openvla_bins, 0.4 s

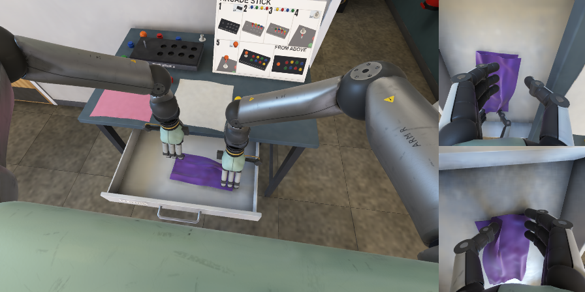R 44 116 787, -4 69 73, -14 72 -68, 45, tips 0 -32 145, 23 30 146, 0 30 146, -23 30 146. L -152 4 776, 0 51 86, 15 -85 50, 44, tips 0 32 145, 23 -30 147, 0 -30 147, -23 -31 147. Base. Head 8 60. Camera 1475, 0 -50 -87

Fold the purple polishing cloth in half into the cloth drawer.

128 122 132 128 128 128 90 128 128 128 128 128 128 128 128 128 128 128 128 128 128 128 128 128 128 91 128 128 128 128 128 128 128 128 128 128 128 128 128 128 128 128 128
